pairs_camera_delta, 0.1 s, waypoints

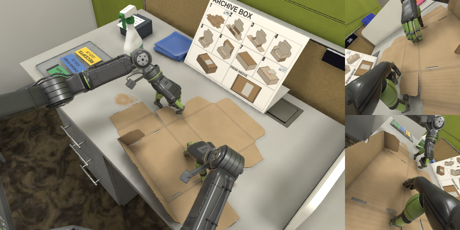R 73 167 866, 0 63 78, -42 -71 57, 96, tips 16 -9 123, 21 106 124, 4 106 125, -13 107 122, -28 104 102. L -12 -16 1021, 4 67 74, -89 -32 34, 37, tips 15 -11 112, 15 -82 112, 7 -44 74, -10 -40 66, -21 -39 59. Base. Camera 781, 1 -65 -76

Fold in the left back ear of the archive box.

R: position x=-2 y=+15 z=+9 rotation rx=-2.6 ry=-0.3 rz=-0.6 grip=-11 thumb thumb_x=-1 thumb_y=+2 thumb_z=+1 index index_x=+0 index_y=+0 index_z=+0 middle middle_x=+3 middle_y=-10 middle_z=+3 ring ring_x=+0 ring_y=+0 ring_z=+0 | L: position x=+4 y=+1 z=-7 rotation rx=+0.0 ry=-0.2 rz=-0.5 grip=-16 thumb thumb_x=+4 thumb_y=-7 thumb_z=-2 index index_x=+0 index_y=+0 index_z=+0 middle middle_x=+0 middle_y=+0 middle_z=+0 ring ring_x=+0 ring_y=+0 ring_z=+0 little little_x=+0 little_y=+0 little_z=+0 | base forward=-1 left=+0 turn_left=+0.0
